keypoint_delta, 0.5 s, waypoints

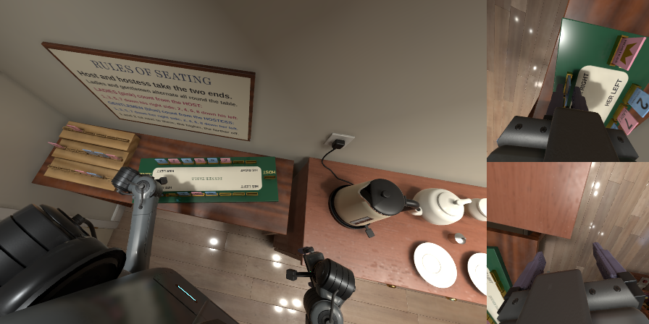R 221 737 -92, 0 100 0, 23 0 -97, 94. L -380 806 178, 0 100 0, -1 0 100, 20. Base. Camera 1674, 0 93 37, 100 0 0

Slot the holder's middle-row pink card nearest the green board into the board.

R499500500 L462446528503501500499501500 B500500500
